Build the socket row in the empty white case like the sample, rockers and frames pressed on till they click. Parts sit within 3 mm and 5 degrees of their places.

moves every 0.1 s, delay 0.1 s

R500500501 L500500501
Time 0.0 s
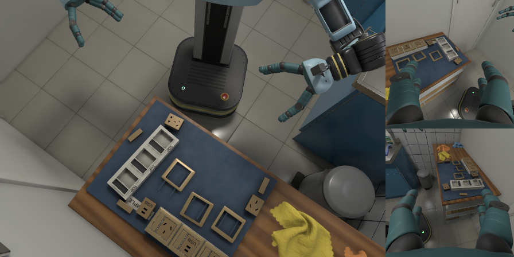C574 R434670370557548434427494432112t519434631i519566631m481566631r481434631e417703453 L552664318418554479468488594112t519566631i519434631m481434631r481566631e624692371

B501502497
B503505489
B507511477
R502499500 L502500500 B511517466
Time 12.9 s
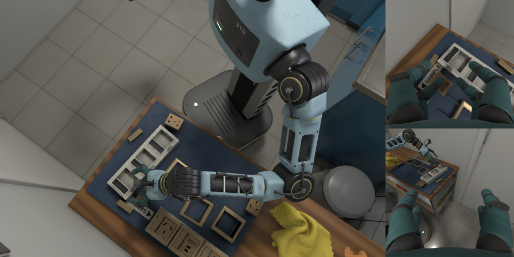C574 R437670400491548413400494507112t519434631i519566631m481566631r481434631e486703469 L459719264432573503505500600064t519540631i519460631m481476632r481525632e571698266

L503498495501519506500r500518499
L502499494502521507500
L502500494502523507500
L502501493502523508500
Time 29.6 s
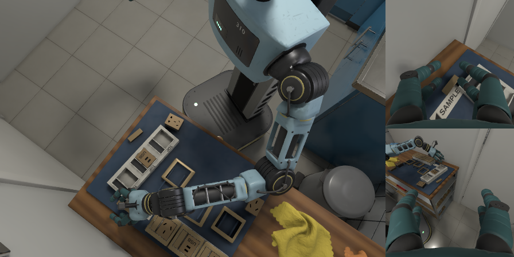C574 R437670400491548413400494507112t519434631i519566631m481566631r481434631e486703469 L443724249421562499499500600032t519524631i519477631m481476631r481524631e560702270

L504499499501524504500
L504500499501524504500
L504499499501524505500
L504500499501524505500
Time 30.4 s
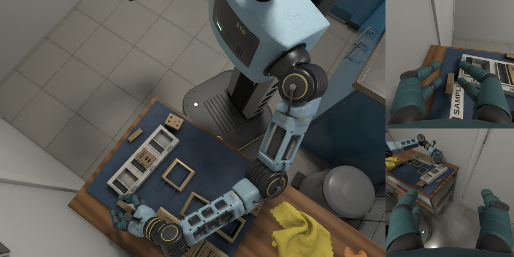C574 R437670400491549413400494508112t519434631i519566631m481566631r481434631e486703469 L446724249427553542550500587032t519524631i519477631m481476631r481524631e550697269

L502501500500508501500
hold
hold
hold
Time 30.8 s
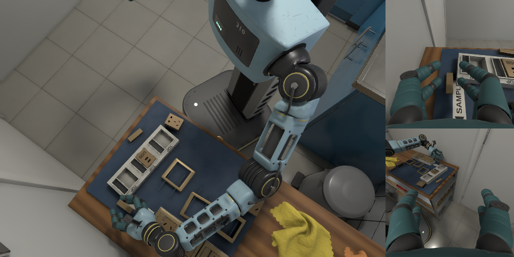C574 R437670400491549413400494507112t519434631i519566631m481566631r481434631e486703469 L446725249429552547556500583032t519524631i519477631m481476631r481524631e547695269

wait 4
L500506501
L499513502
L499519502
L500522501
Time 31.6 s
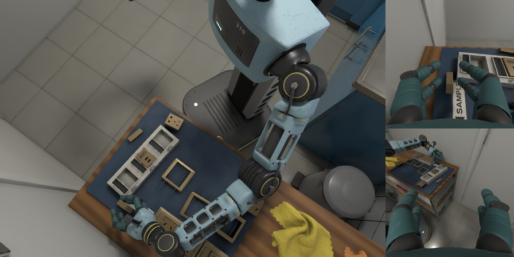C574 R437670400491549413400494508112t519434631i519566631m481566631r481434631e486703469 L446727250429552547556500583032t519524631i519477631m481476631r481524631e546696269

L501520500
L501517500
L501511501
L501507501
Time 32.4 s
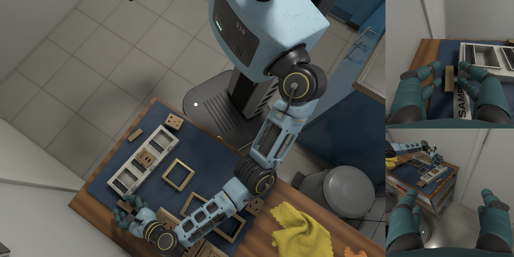C574 R437670400491549413400494507112t519434631i519566631m481566631r481434631e486703469 L445735250429553547556500583032t519524631i519477631m481476631r481524631e544697271

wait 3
L501499501
hold
L501499501
hold
hold
Lm500507501r500493501
Lm500514496r500486496
Lm500514496r500486496
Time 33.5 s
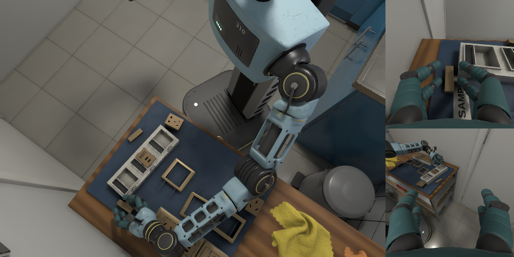C574 R437670400491549413400494507112t519434631i519566631m481566631r481434631e486703469 L445735250429553547556500583032t519524631i519477631m481481631r481519631e544697271

Lm500514495r500486495
Lm500513495r500487495
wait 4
L500487502
L499474505500501500500
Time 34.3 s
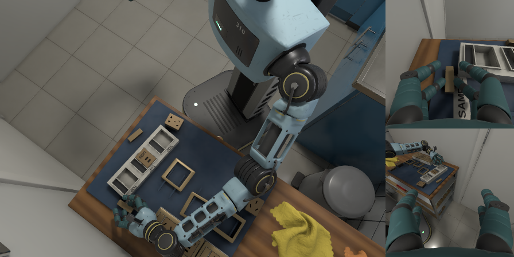C574 R437670400491549413400494507112t519434631i519566631m481566631r481434631e486703469 L445735250429553547556500583032t519524631i519477631m481485630r481515630e544697271

L496462517500504500500
L493460530501507500500
L490471539501509499500
L490487539501509499500
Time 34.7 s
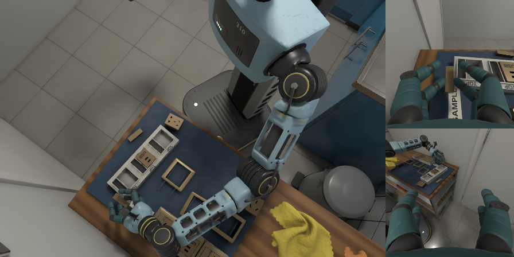C574 R437670400491549413400494507112t519434631i519566631m481566631r481434631e486703469 L443723258432553552560500580032t519524631i519477631m481485630r481515630e545696270

L492500529501507499500
L496506517
L499505507501502500500
L501503503
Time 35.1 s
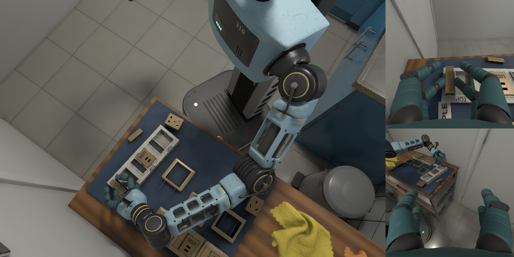C574 R437670400491549413400494507112t519434631i519566631m481566631r481434631e486703469 L441724265436553556565498576032t519524631i519477631m481485630r481515630e543697272

hold
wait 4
L502501500500501500500
L503503500
L502506501
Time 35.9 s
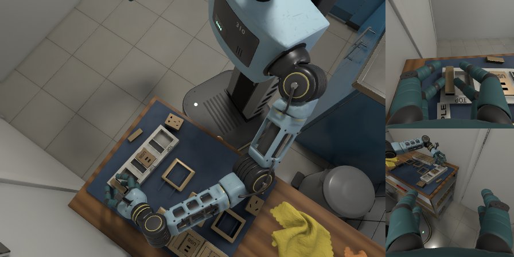C574 R437670400491548413400494507112t519434631i519566631m481566631r481434631e486703469 L441724266437553557566498575032t519524631i519477631m481485630r481515630e543697272

L502507501
L501507500
L501505500
L501504500
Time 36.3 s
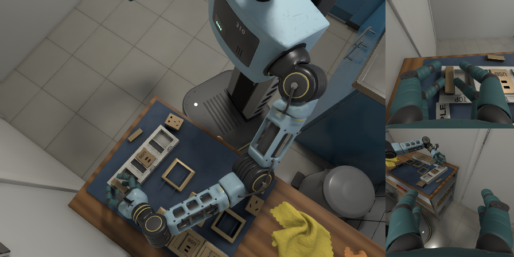C574 R437670400491549413400494507112t519434631i519566631m481566631r481434631e486703469 L441726266437553557566498575032t519524631i519477631m481485630r481515630e543698272

hold
hold
hold
hold
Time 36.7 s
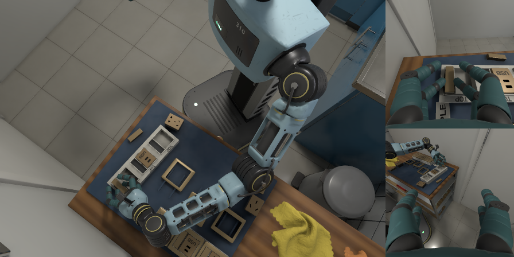C574 R437670400491549413400494507112t519434631i519566631m481566631r481434631e486703469 L441727266437553557566498575032t519524631i519477631m481485630r481515630e542698272

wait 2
Lm500492500r500508500
Lm500493499r500507499
hold
Lm500495500r500505500
Lm500499501r500501501
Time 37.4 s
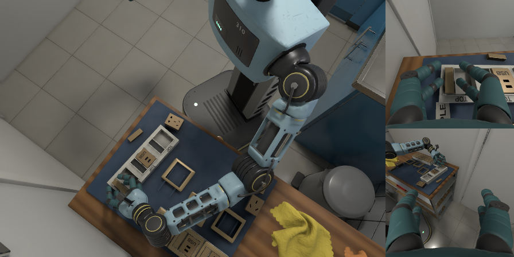C574 R437670400491549413400494507112t519434631i519566631m481566631r481434631e486703469 L441727266437553557566498575032t519524631i519477631m481478629r481521629e542698272

Lm500500502r500500502
hold
Lm500501501r500499501
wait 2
L501494500
L502489501e502496495
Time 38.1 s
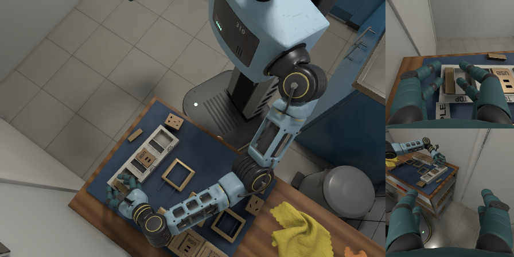C574 R437670400491549413400494507112t519434631i519566631m481566631r481434631e486703469 L441727266437553557566498575032t519524631i519477631m481479631r481521631e543698272

L505487505502500499500
L508490509504500497500
L509495512505501496500
L509500511505501495500
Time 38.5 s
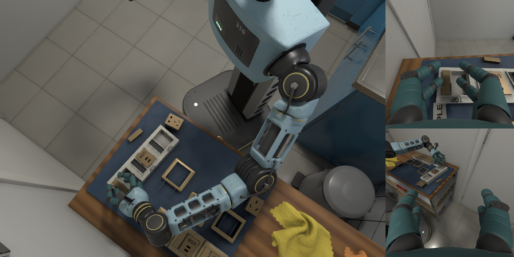C574 R437670400491548413400494507112t519434631i519566631m481566631r481434631e486703469 L443724268438553559566494575032t519524631i519477631m481479631r481521631e545698271

L507507508
L504512504
L502513502501500500500
L501514501
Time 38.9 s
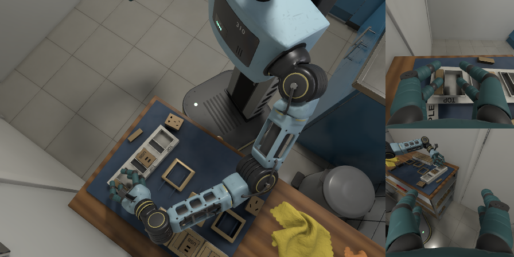C574 R438670400491548413400494507112t519434631i519566631m481566631r481434631e486703469 L444725270440552560566491574032t519524631i519477631m481479630r481521631e545698272

hold
hold
hold
hold
R500499498
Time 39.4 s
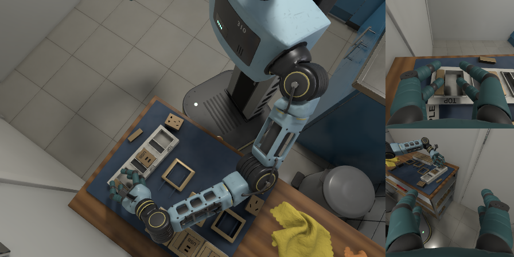C574 R438670400491548413400494507112t519434631i519566631m481566631r481434631e486703469 L444726270439552560566492574032t519524631i519477631m481481629r481521631e545699272

R500495498e499496500 L502507501m500499501e500497501
R500488498e499489500 L502500501e500490501
R500480498e499480500 L502491501e500482501
R500471499e498473501 L502479500e499476501
R502466500e496469502 L502468501e500472499
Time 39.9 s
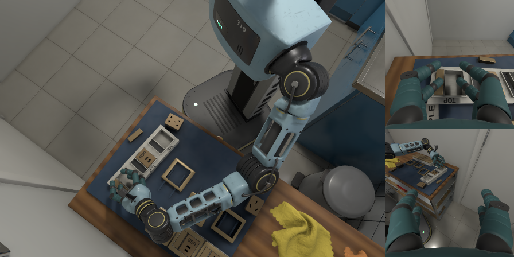C574 R437666400491549413400494507112t519434631i519566631m481566631r481434631e485698469 L444725270440552560566490574032t519524631i519477631m481480630r481521631e545694272

R503469502e498471501 L502468501e500472499
R502472501e499473500 L502471501e499473500
R501474500e500474500 L501473500e498473501
R501473500e500473500 L501473500e499473501
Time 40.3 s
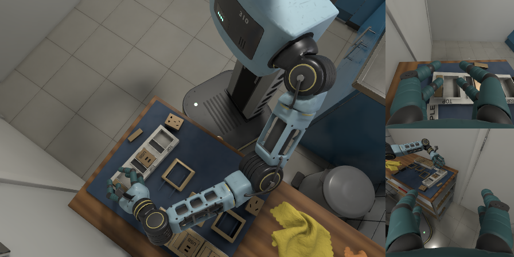C574 R437656400491549413400494507112t519434631i519566631m481566631r481434631e485688469 L445714270440552561566490574032t519524631i519477631m481480630r481521631e546685272

R501473500e500473500 L501474500e499473500
R502473500e500474500 L501473500e499473500
R501475500e501475499 L501475500e499474500
R501480500e504477498 L501479500e498475502
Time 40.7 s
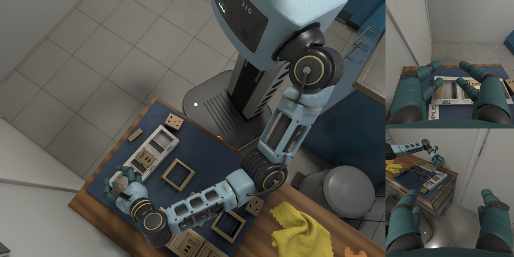C574 R437647400491549413400494507112t519434631i519566631m481566631r481434631e485679469 L445705270440552561566489574032t519524631i519477631m481480630r481521631e546676272

R501488500e505485498 Le498482502
hold
hold
hold
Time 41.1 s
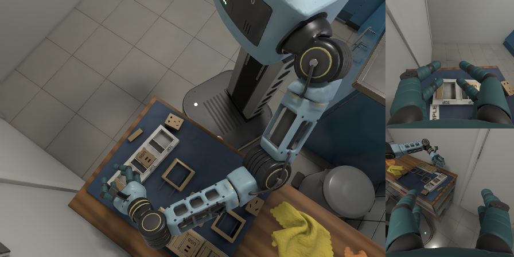C574 R437643400491548413400494507112t519434631i519566631m481566631r481434631e486676469 L445702270440552561566490574032t519524631i519477631m481480630r481521631e545672272

L508499510500502500500t500504500i500495500m500492501r500507500
L516500521499505500500t500516500i500483500m500480501r500519500
L524503534498511499500t500518500i500481500m500478501r500521500
L529505541496517499500m500484500
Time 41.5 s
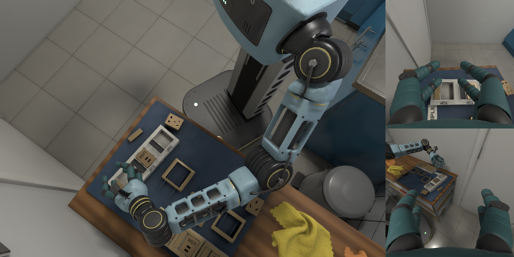C574 R437643400491548413400494507112t519434631i519566631m481566631r481434631e486676469 L447702274442553562568490572049t519533631i519468632m481469631r481531631e550674272

L529507542496521498500t500506500
L528508540496523498500
L525508536496524499500
L524508534495524499500
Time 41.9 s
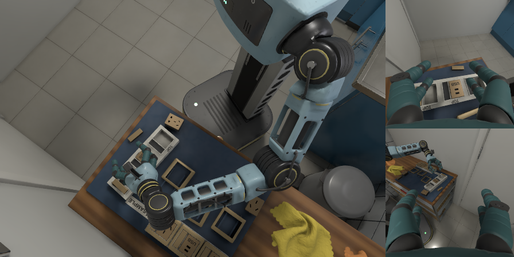C574 R437643400491548413400494507112t519434631i519566631m481566631r481434631e486676469 L457704288458557571583492556069t519543631i519457631m481458631r481542631e552676273

L523508533495524499500
L523509532495524499500
L522509530495524500500
L521509528495524501500
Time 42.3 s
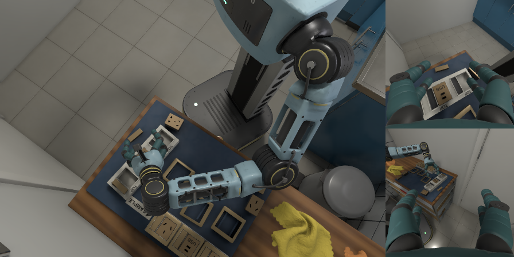C574 R437643400491549413400494507112t519434631i519566631m481566631r481434631e486676469 L465708299479562576595494532069t519543631i519457631m481458631r481543631e551676274

L520510527495524501500
L520511528495524501500
L520511527495523501500
L520512526495523501500
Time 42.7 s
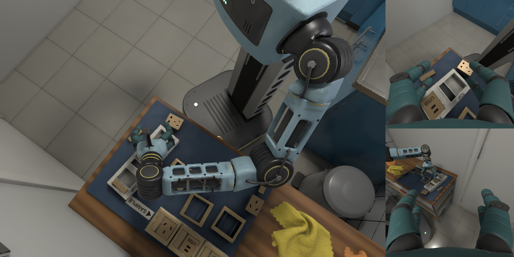C574 R437643400491549413400494508112t519434631i519566631m481566631r481434631e486676469 L471711308499566575600496505070t519543631i519457631m481457631r481543631e548677276

L520512526496523502500
L520513526496523502500
L520515525496523503500
L519517524496523503500
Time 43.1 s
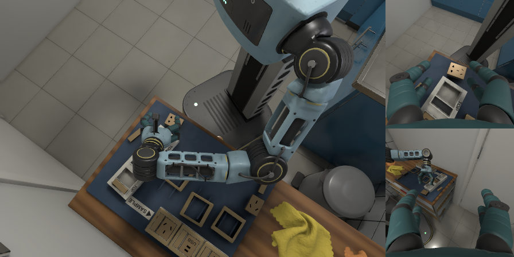C574 R437643400491549413400494507112t519434631i519566631m481566631r481434631e486676469 L478716317517570569598498479070t519543631i519457631m481457631r481543631e546678278

L517519520496521503500
L514519516497517502500
L509516511498511502500
L506513506499506501500
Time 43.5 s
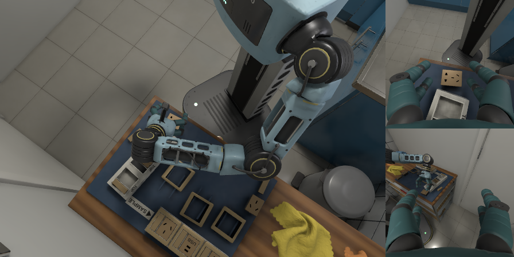C574 R437643400491548413400494508112t519434631i519566631m481566631r481434631e486676469 L484722323529574561590500457070t519543631i519457631m481457631r481543631e544679281

L504508503
L502504501
hold
hold
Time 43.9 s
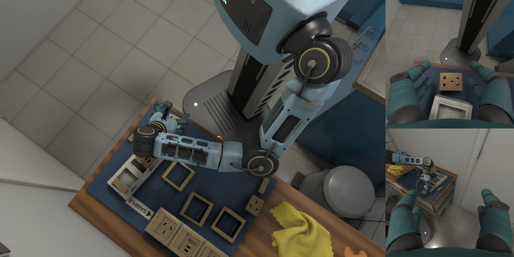C574 R437643400491548413400494507112t519434631i519566631m481566631r481434631e486676469 L485725324531574560589500454070t519543631i519457631m481457631r481543631e543679281

hold
hold
hold
hold
hold
L501500499
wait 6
L504504500500501500500
L506508500
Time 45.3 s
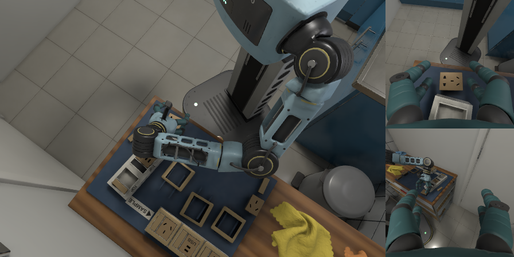C574 R437643400491548413400494507112t519434631i519566631m481566631r481434631e486676469 L485725324531574560589500454070t519543631i519457631m481457631r481543631e543679281

L506514500
L504516500
L502515500
L501512500
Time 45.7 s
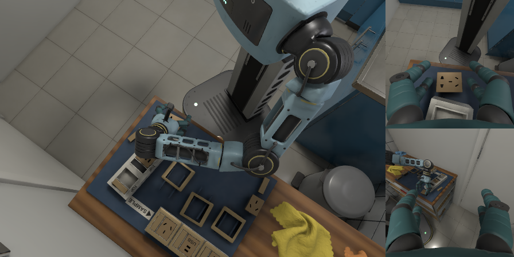C574 R437643400491548413400494508112t519434631i519566631m481566631r481434631e486676469 L486730324532574559588500453070t519543631i519457631m481457631r481543631e544680282

L501509500
L501506500
hold
hold
